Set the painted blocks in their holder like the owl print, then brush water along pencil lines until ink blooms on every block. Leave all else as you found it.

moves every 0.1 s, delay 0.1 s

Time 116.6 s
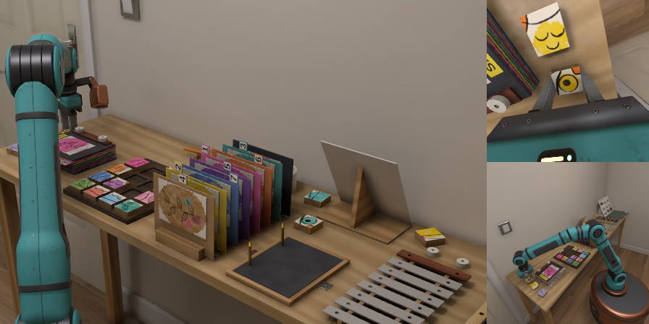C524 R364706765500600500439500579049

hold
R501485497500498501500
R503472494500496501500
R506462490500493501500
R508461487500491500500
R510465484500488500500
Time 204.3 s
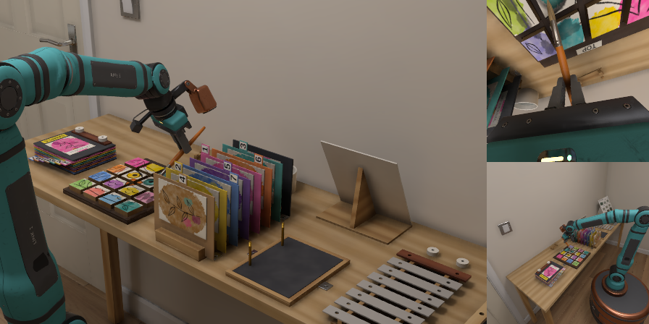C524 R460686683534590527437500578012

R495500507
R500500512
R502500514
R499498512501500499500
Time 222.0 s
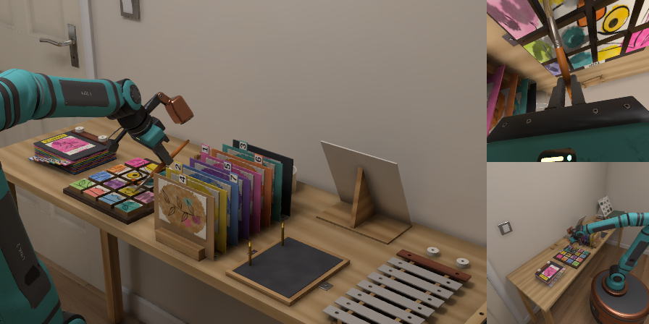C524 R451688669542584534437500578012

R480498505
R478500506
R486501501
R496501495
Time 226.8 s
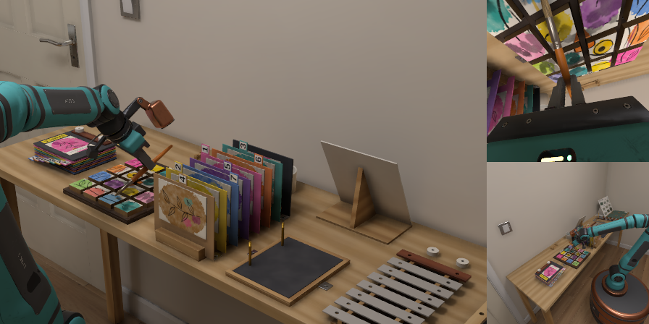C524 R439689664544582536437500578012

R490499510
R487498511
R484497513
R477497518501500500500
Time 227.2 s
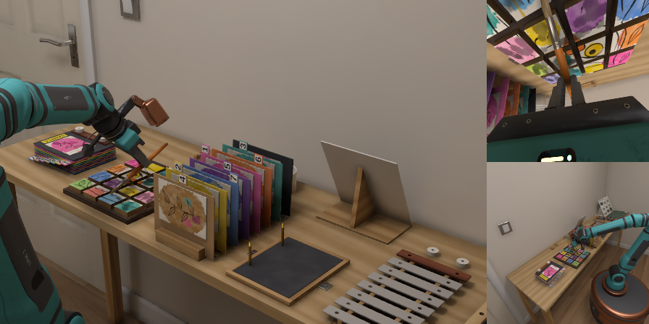C524 R436689668545582536437500578012

R471498523
R471500523
R476502519
R488501509
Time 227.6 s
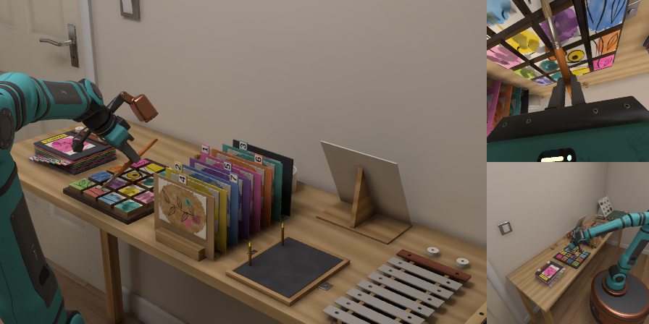C524 R428688675545581536438500578012

R499501500
R507500493
R510500491
R511499490
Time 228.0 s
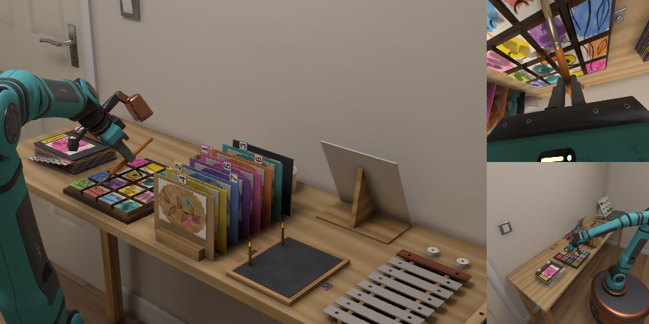C524 R426689677545582536437500578012

R511499491500500499500
R511499491
R510499491
R511499490501500499500
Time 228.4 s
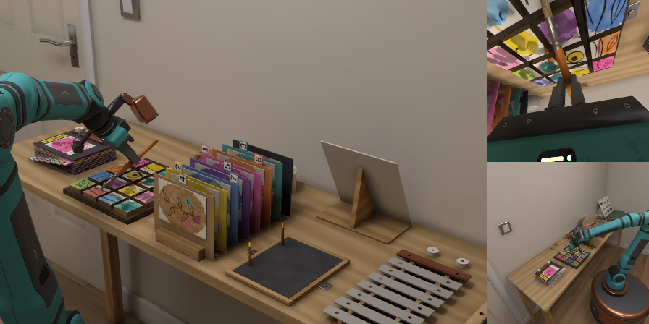C524 R429689674545581537437500578012

R509499491
R500498497
R489497504
R476497512
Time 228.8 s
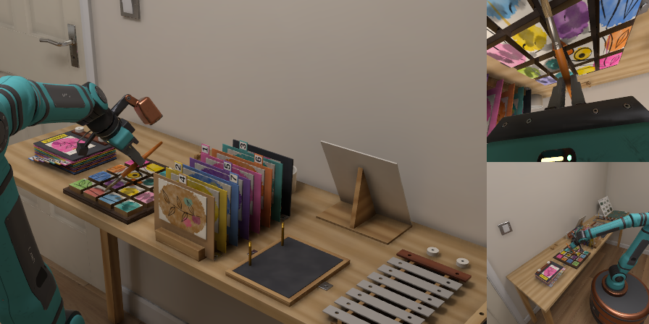C524 R432689671546581537437500578012

R467498518
R467500518
R471502516
R481501514
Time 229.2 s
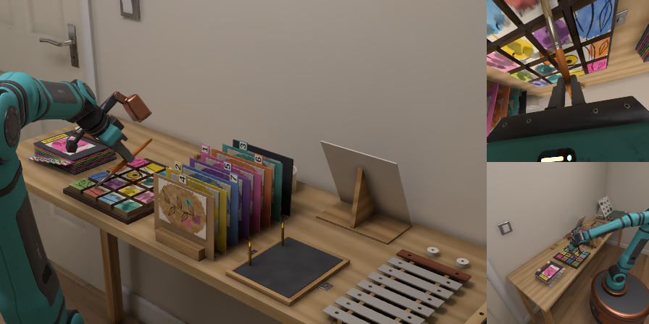C524 R423688676546581537438500578012

R489501513
R496500513
R499499513
R501499513
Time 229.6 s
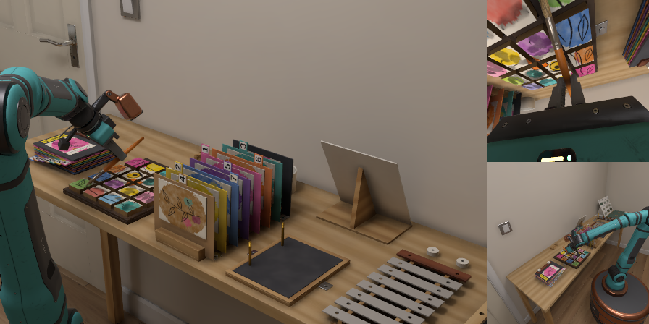C524 R419689681546581537437500578012

R502499512
R502499512
R501499510501500499500
R496498500
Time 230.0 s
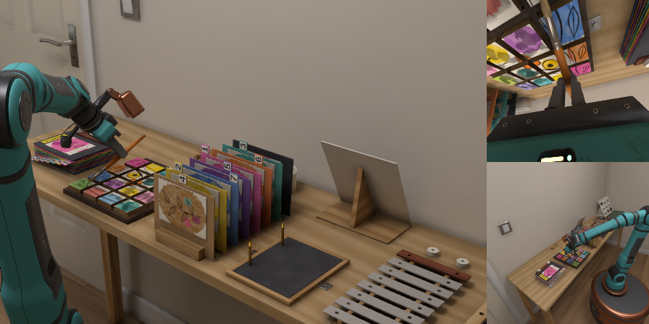C524 R419689685546581537437500578012

R491497489
R491497486
hold
hold
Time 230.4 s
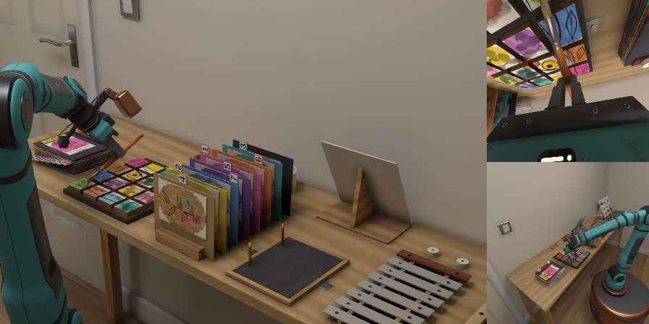C524 R417689684547580538437500578012

hold
hold
R494499491
R490501484
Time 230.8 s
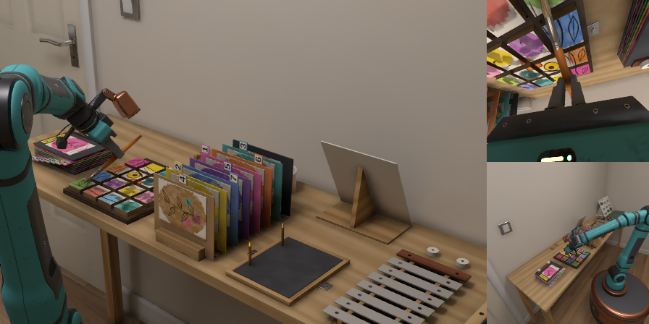C524 R417689683546580538437500578012

R491501489
R495501500
R499500510
R500500515
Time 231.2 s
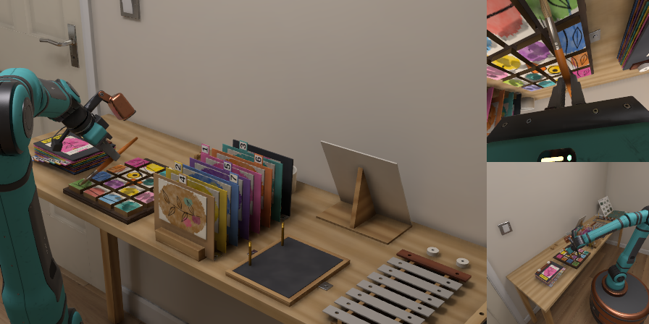C524 R414689680546580538437500578012

R501499515
R501499516
R501499516501500499500
R500499514
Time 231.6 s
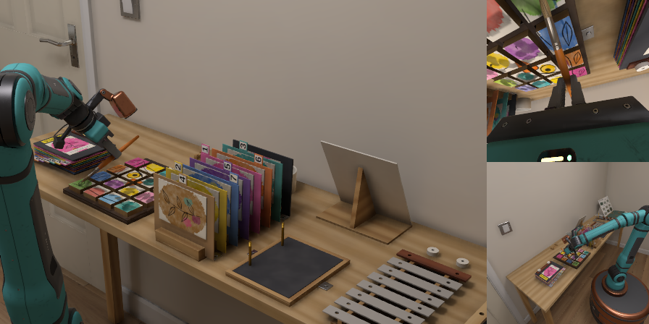C524 R415689685546580538437500578012

R495498504
R489497493
R483498484
R483500481
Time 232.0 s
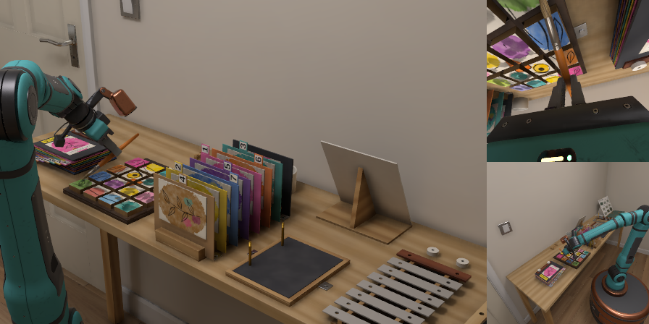C524 R414689688547580538437500578012

R491501483
R500501487
R508500489
R511499490
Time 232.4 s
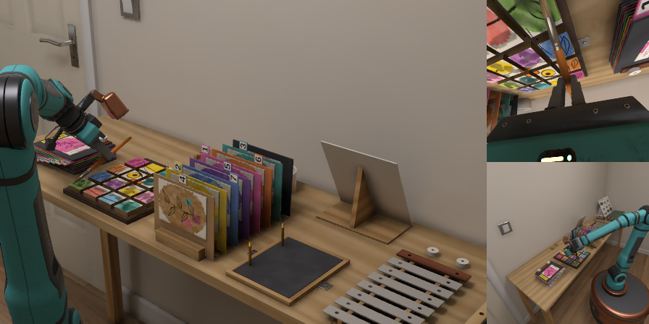C524 R410689683547579538437500578012

R513499490
R512499491500500499500
R512499491
R513499491
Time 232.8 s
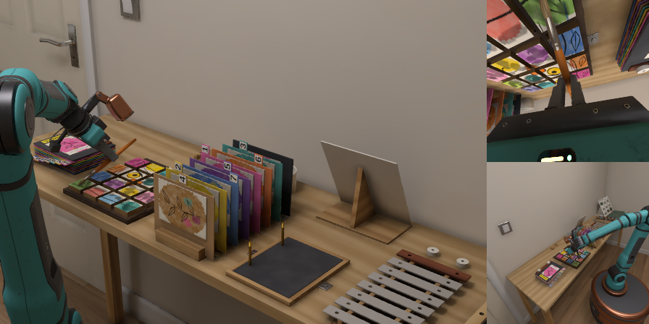C524 R414690680547580538437500578012

R513499490
R512499490501500499500
R512499490
R512499490
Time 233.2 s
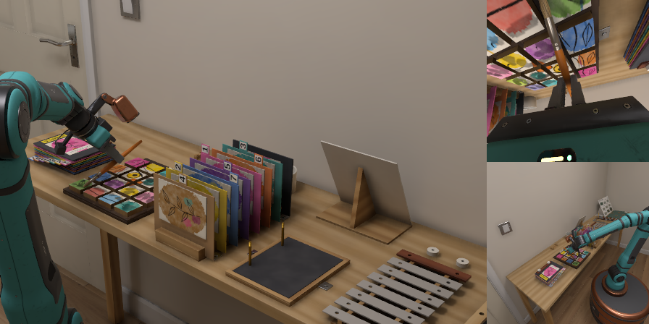C524 R418690677548579538437500578012

R511499490
R510499489
R510499489
R510499488
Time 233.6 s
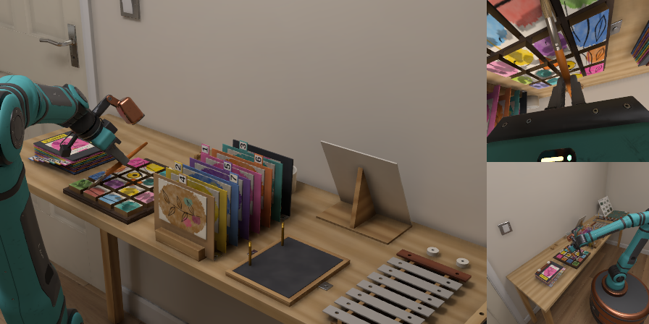C524 R422690674548579539438500578012

R510499488
R510499488
R510499488
R510499488
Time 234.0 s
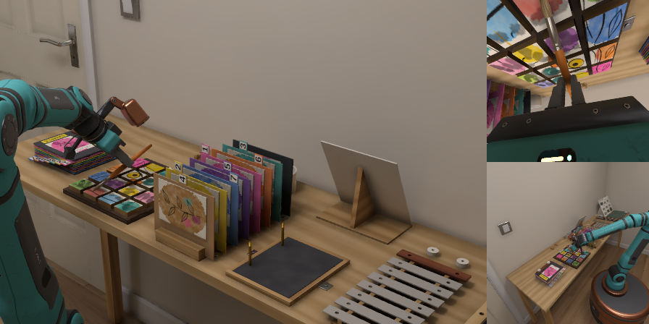C524 R425690671548579539437500578012

R510500488
R510499488501500499500
R511499488
R511499489
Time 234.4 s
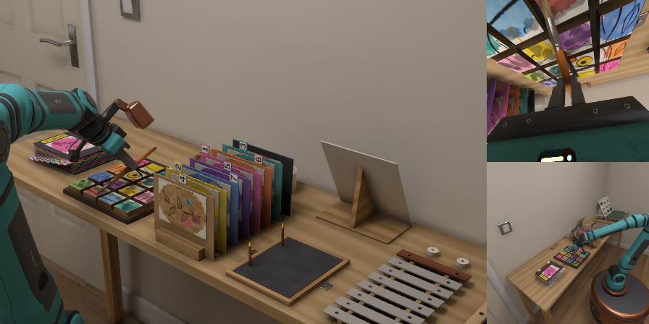C524 R429690667548579539437500578012

R511499489
R511500490
R511499490
R511499490
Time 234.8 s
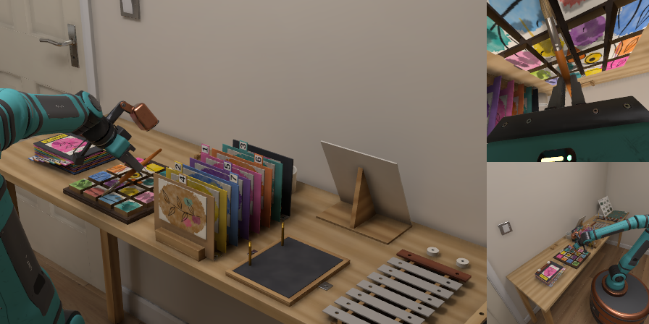C524 R432690664548578539437500578012

R511499490500500499500
R512499490
R512499491
R512499491
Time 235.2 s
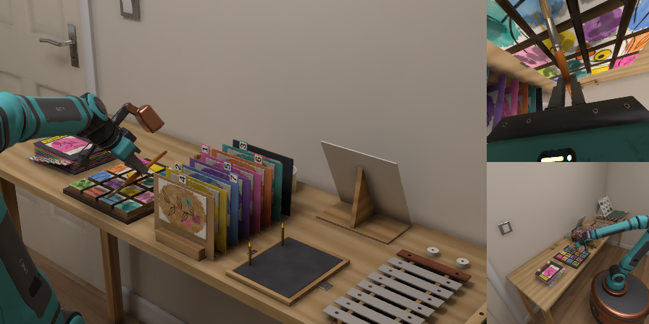C524 R436690660549578539437500578012

R512499491
R513499491
R513499492
R513500493501500499500
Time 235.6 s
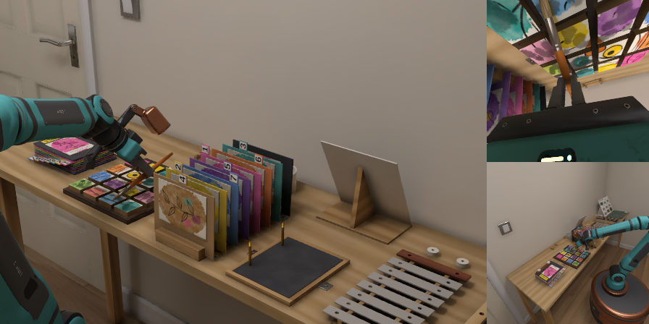C524 R440690658549578539437500578012

R513500493
R513500494
R513499496
R513499498
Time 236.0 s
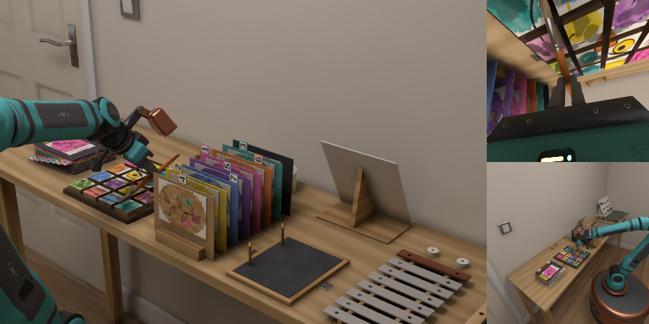C524 R445690656549577540437500578012

R513499499
R513499500
R513499501
R513499503
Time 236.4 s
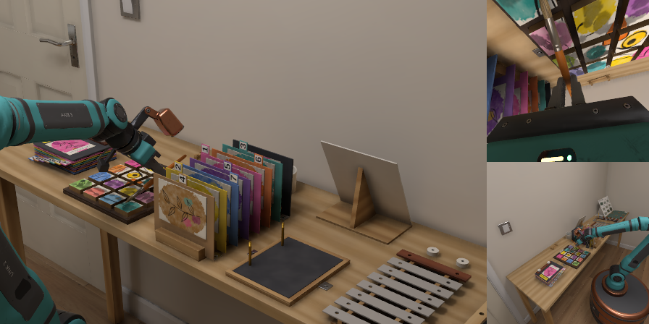C524 R449690655549577540437500578012

R514500504
R513499504
R510496503
R505493501
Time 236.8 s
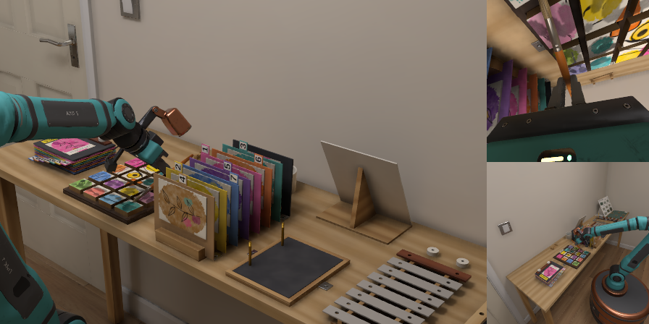C524 R453690656549577540437500578012

R501493500
hold
hold
hold
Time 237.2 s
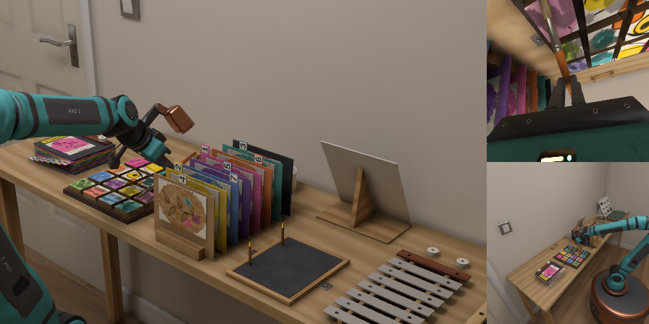C524 R455689657549577540437500578012

R508489503501503499500
R518480508502507497500
R535471516503513495500
R549467523504518493500
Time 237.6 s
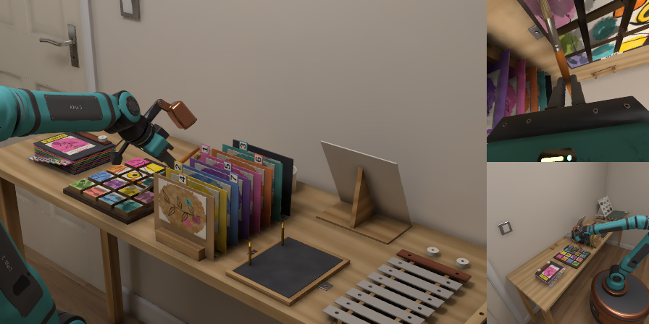C524 R458685658552576539441500580012

R560466528504522492500
R566466529504524491500
R568466527504525490500
R570467523503526489500
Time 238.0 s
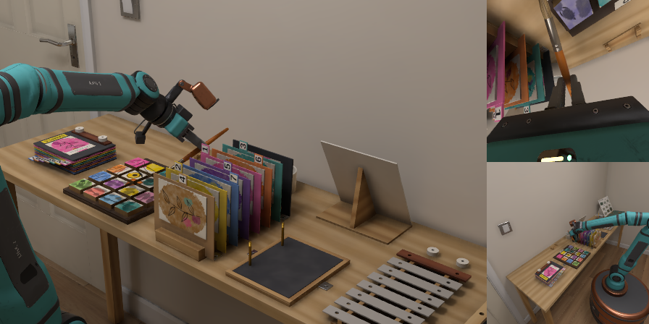C524 R477675667566570528461500592012

R572470516502527489500
R574474508502528488500
R575481498501529487500
R576487490500529486500
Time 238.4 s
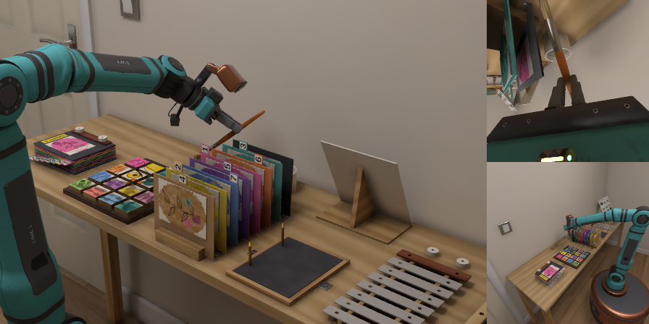C524 R500666672579561508490500599012

R576493484499528486500
R575499480498526485500
R568505480497524486500
R558510481497520487500
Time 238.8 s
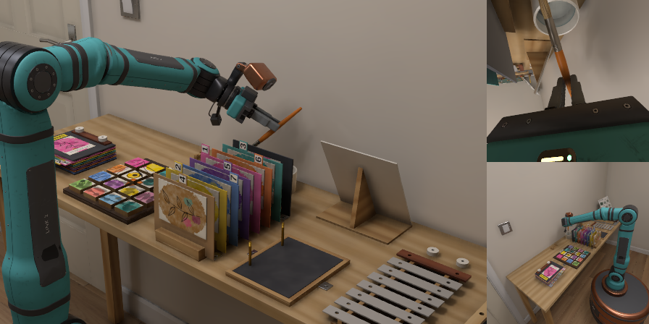C524 R524664668585549482520500598012

R541520486498515491500
R524530490498509494500
R510538495
R503539497
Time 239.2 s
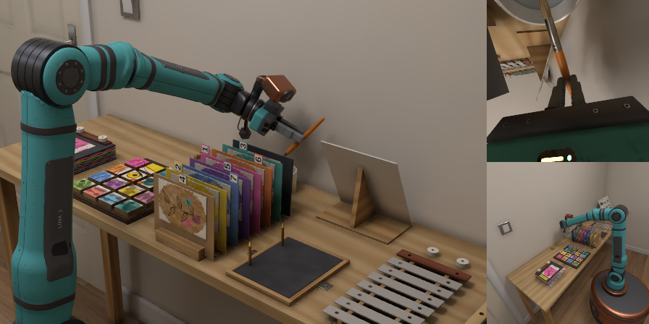C524 R538671664586540467536500593012

R500529499
hold
R499505499
hold
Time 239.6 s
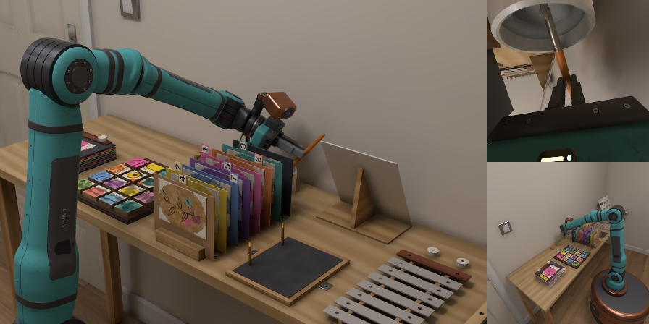C524 R538680663586539467536500593012

hold
hold
R499484500
R499470500
R497461500
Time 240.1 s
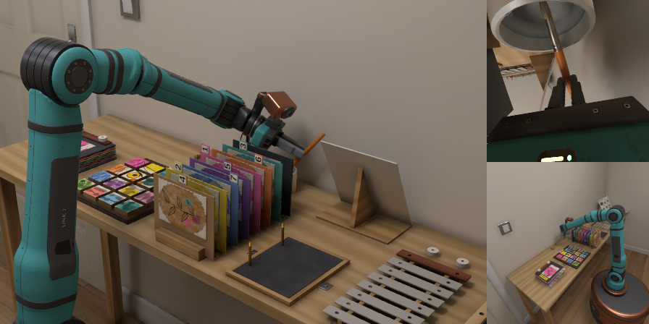C524 R538679663586539467536500593012

R492461501501499501500
R480470505501497502500
R464480510502494504500
R445490514502491506500
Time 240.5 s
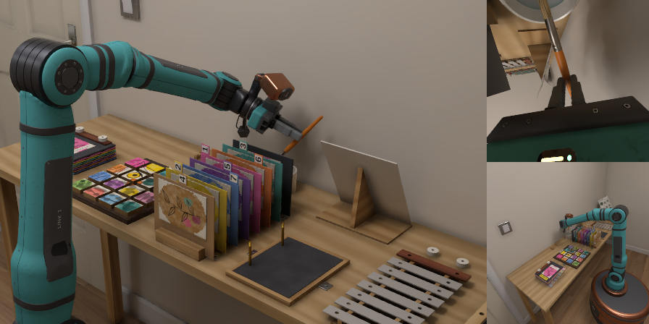C524 R535667664586541468535500594012

R432497518502488508500
R424502519502486509500
R422506519502484510500
R421510518501483510500
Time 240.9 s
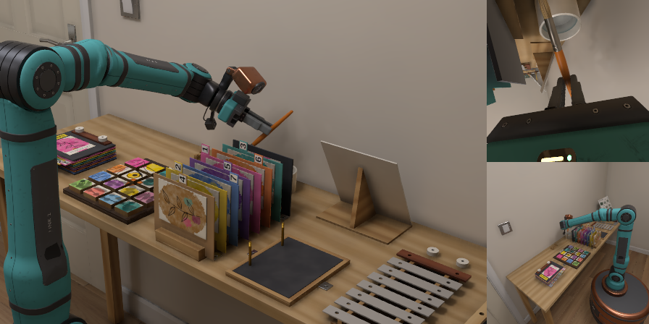C524 R514667670585548480522501598012

R421512517501482510500
R420514516501481510500
R420515516501481510500
R420516516500481510500
